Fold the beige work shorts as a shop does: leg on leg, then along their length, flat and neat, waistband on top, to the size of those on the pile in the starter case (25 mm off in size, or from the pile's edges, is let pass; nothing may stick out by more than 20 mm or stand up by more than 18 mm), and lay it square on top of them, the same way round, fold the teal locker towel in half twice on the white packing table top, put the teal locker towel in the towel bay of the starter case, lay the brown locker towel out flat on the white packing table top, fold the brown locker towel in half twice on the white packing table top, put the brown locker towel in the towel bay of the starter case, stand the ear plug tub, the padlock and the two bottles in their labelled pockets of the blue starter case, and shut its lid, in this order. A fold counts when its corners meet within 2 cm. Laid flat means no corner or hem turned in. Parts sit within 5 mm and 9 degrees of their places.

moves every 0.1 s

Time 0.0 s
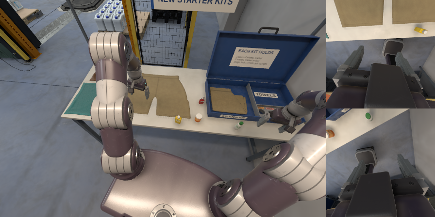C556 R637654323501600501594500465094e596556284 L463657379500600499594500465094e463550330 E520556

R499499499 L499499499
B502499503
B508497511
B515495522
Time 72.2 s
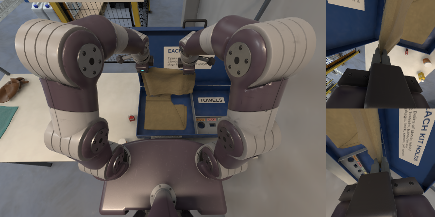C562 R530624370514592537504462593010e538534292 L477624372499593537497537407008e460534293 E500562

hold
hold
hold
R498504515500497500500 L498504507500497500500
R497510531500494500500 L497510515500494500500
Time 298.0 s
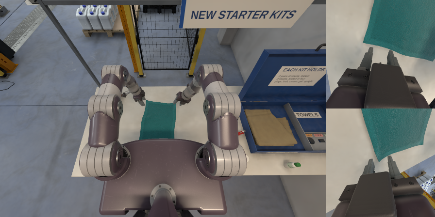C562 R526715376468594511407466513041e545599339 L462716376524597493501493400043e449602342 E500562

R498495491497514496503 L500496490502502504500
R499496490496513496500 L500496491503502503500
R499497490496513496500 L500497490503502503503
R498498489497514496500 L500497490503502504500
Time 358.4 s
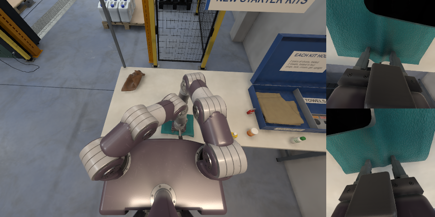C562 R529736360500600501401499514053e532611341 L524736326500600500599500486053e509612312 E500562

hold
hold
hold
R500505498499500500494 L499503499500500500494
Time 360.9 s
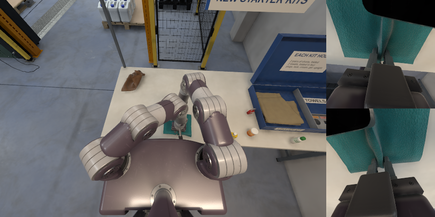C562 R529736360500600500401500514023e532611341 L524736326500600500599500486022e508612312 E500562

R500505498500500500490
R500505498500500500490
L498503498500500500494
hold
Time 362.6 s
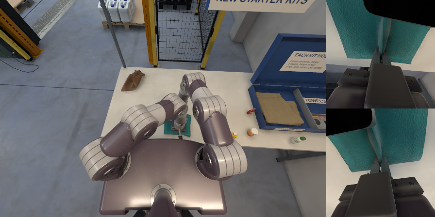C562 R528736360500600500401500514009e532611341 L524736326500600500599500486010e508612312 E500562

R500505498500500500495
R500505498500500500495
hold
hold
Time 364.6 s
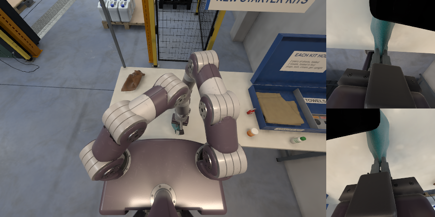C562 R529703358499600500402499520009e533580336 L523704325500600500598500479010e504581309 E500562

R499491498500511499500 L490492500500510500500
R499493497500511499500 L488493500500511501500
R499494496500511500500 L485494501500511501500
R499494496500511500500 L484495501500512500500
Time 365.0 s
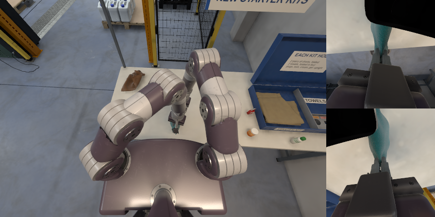C562 R529700357500600500406500535008e533577334 L517701326500600500593500464010e501578310 E500562

R499495496500512500500 L483495501500512500500
R499496496500512500500 L483496502500511500500
R499497496500512500500 L484497502500512501500
R499498495499512499500 L486498501500512500500
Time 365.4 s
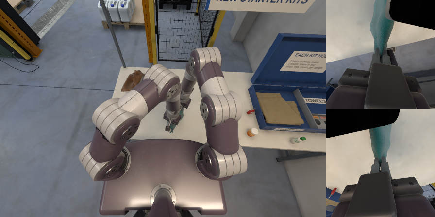C562 R529699356500600500414500551008e533576334 L511700327500600500585500448010e497575312 E500562

R498498495499512499500 L486498501500512500500
R497497494500512499500 L486498501500512500500
R497497493500512499500 L485498502500512500500
R497498493499512499500 L485498502499512500500
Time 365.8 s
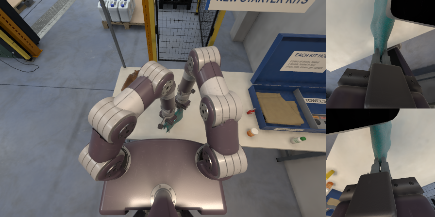C562 R528698354501600499425501566008e531575333 L505699328501600499575499434010e493574314 E500562

R497499493499512499500 L485499501499512500500
R496499492500512499500 L486499502500512500500
R496498492500512500500 L486498502500512500500
R496498492500512500500 L486498502500512500500
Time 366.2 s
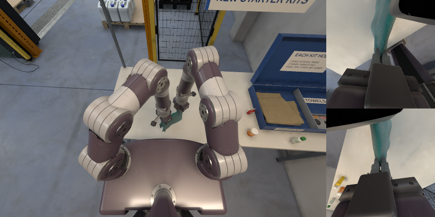C562 R526698350501600498437502578008e530574332 L499699330502600498562497422010e488573316 E500562

R496499492499511499500 L487499502500511500500
R495499492499511499500 L488500501499511500500
R495499492499512499500 L489500502499512500500
R496499492499511499500 L488499502499512500500
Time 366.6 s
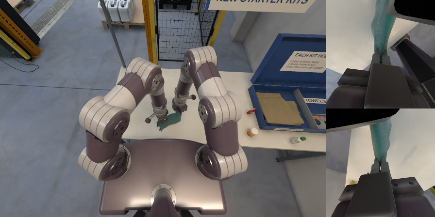C562 R524698347502600497452504587008e528573331 L494699331502600496548496412010e484573317 E500562

R496500492499511499500 L489499502499511500500
R496500492499511499500 L489500502499510500500
R496500491499510500500 L490500502499510500500
R496499491499510500500 L490500502499510500500
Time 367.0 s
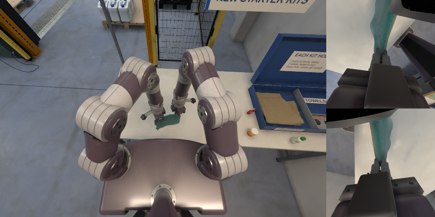C562 R522698344501600495465505594008e526573330 L490699333502600494534494406010e481574318 E500562

R496499492498510499500 L491500501499510500500
R496500492498510499500 L491500501499510500500
R496501492499509499500 L492500502499509500500
R496500492499509499500 L492500502499508501500
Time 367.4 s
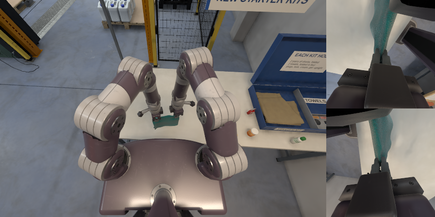C562 R520698341501600493479507597008e524573330 L487699334502600492521492403010e478574320 E500562

R496500492499508500500 L492500501499508501500
R496500492499508500500 L493500501499508500500
R497501492499508499500 L493500501499508500500
R497501492499507499500 L494500502499508500500
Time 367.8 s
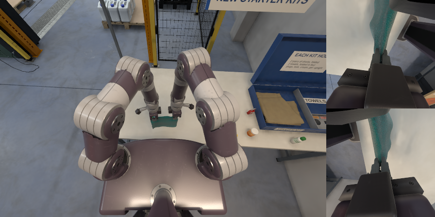C562 R518699339500600492490508599008e523573329 L484699335501600491510491401010e476575321 E500562

R497501493499507499500 L495500502500507500500
R498500493499506499500 L495500501500506501500
R498500493499505500500 L495500501499505501500
R499500494499505500500 L496500501499505500500
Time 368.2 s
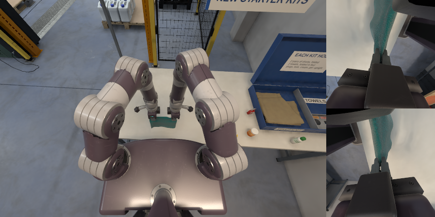C562 R516699336500600491498509600008e521573328 L482700336500599489501489401010e475576322 E500562

R500500496 L497500500
hold
hold
hold
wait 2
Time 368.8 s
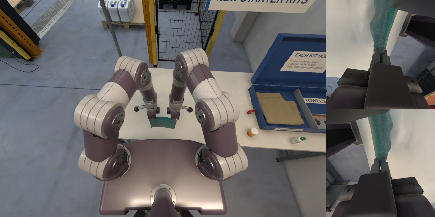C562 R516699336499600490500510600008e521574328 L482700336500599489500489401010e474576322 E500562

hold
hold
hold
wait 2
B494498498
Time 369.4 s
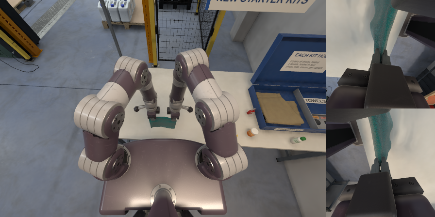C562 R516699336499600490500510600008e521574328 L482700336501599489500489401010e474576322 E500562

B481494492
B467490486
B457487482
R504498492 B454486481
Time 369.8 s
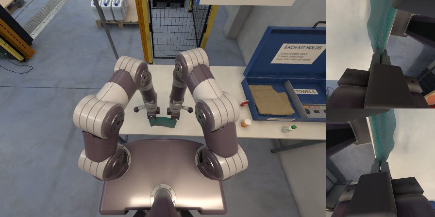C562 R516699335499600490500510600008e520573330 L482700335500599489500489401010e473575323 E500562

B459488483
B471491488
B488496494
L496502507
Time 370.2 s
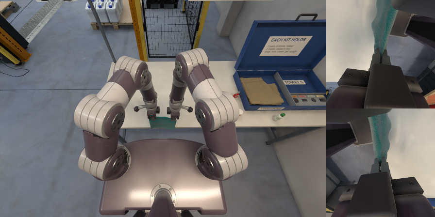C561 R515698338499600491500509600008e520574331 L481699338500599490500490401010e473576325 E500562

hold
hold
hold
hold
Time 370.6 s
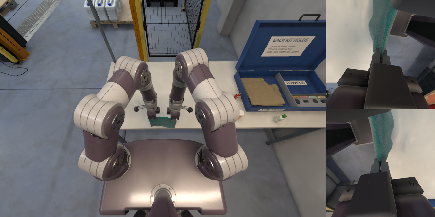C562 R516699336499600490500510600008e521574328 L482700336500599489500489401009e474576322 E500562

hold
hold
hold
hold
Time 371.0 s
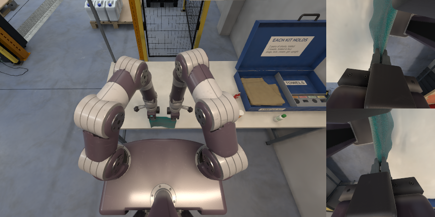C562 R516699336499600490500510600008e521574328 L482700336500599489500489401009e474576322 E500562

R500499498500500500500 L500499498500500500500
hold
hold
hold
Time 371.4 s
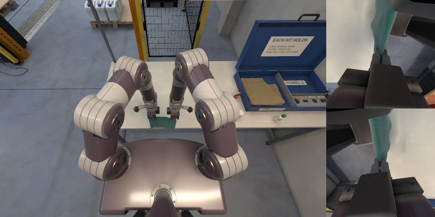C562 R515699336499600490500510600008e521573328 L482700336501599489500489401009e474576323 E500562

hold
hold
hold
hold
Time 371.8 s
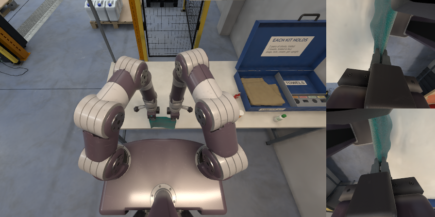C562 R515699336499600490500510600008e521574328 L482700336501599489500489401009e474576322 E500562

hold
R501500494499500500500 L500499495499500500500
R501500490498500499500 L500499491498500500500
R502500488497500499500 L500500489498500500500
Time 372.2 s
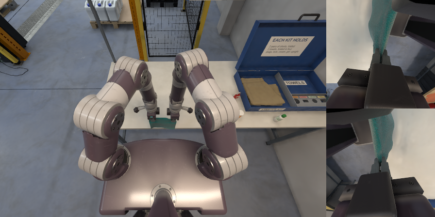C562 R515699334500599489499511599008e521574328 L482700334501599487500487401009e474576322 E500562

R502501487496500500500 L499501488497501501500
R501502487495501500500 L499501488496501501500
R501503487495501499500 L500502488496500500500
R501504487496500499500 L500504488496500500500
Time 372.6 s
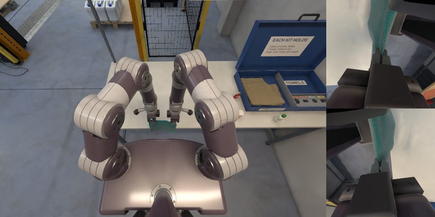C562 R515700329500599483500517599008e520575328 L482701329500598482500482402009e475577322 E500562

R501505486496500499500 L499505487496500500500
R502509486496500500500 L499508487497500500500
R502512486496500500500 L500512488497500500500
R502514489497500500500 L500515491497500501500
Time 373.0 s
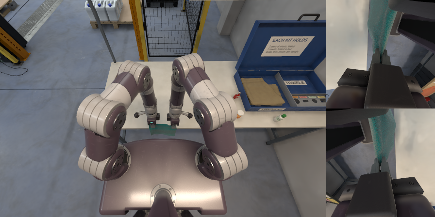C562 R516705324499598478500522598008e519579329 L482706324500597478499478403009e476580323 E500562

R501516492497500499500 L500516493497500501500
R501518495 L499517496
R501519497 L499519498
R501520498 L499520499
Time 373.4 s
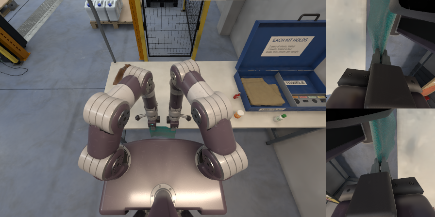C562 R515713323500597476501524597008e518587330 L482714323500597476499476403009e477588325 E500562

R501520499 L500519500
R502516500 L500516501
R502512502 L500512504
R501510508 L499509509
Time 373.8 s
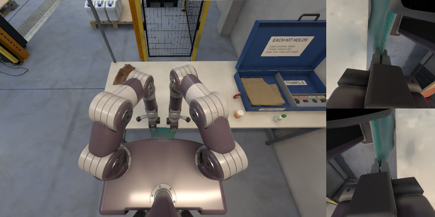C562 R516720325500597476501524597008e518594332 L482720325500597476499476403009e477595326 E500562

R501508514 L499507514
R502506518 L499506520
R501505521 L499505523
R501505522 L499504523
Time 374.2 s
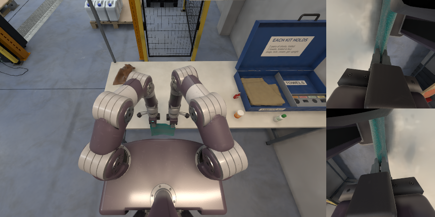C562 R515722334500597476501524597008e520598335 L482723333500597475499475403009e476599329 E500562

R501506521 L499504522
R501506519 L499505520501500500500
R502505518501499500500 L499505519502500500500
R502505518 L499505519
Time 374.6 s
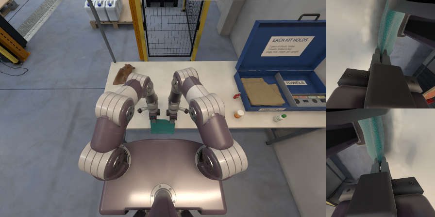C562 R516725343499597477500523597008e522602337 L482726342501597477499477403009e474604332 E500562

R501505517501500500500 L499505519
R501505517501500499500 L499504519502499501500
R502505517501500499500 L499504518
R502505517501500500500 L499504517502500501500
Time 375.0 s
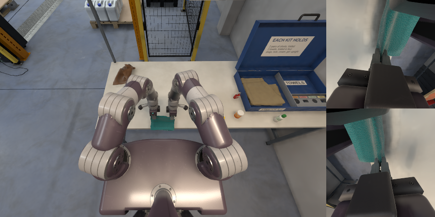C562 R516727351499598478501522598008e523606338 L482728351500598478500478402009e473608334 E500562

R502505516501499500500 L500504518
R502505516 L500504517502500500500
R501505515502500499500 L499504516
R501505514 L499504516
